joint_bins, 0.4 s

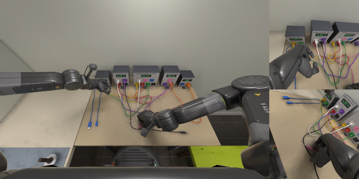R joints 80 37 -121 134 -155 58 -93, 269 -49 804, -18 4 -98, 81 57 -12, 5, tips 17 33 106, 18 62 108, 7 43 74, -10 40 66, -21 39 59. L joints 105 58 -124 117 -111 30 -82, 442 147 913, -16 -66 -74, -92 -16 34, 8, tips 18 -30 107, 18 -64 108, 7 -43 74, -10 -40 66, -21 -39 59. Torso joints 300. Base. Head 0 50. Camera 85 1 1384, 61 0 -79, 0 -100 0

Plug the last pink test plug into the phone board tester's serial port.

126 128 127 126 126 127 128 12 128 128 128 128 128 128 128 128 128 128 128 128 128 128 128 128 128 128 128 128 128 128 21 128 128 128 128 128 128 128 128 128 128 128 128 128 128 128 128 128 128 128 128 128
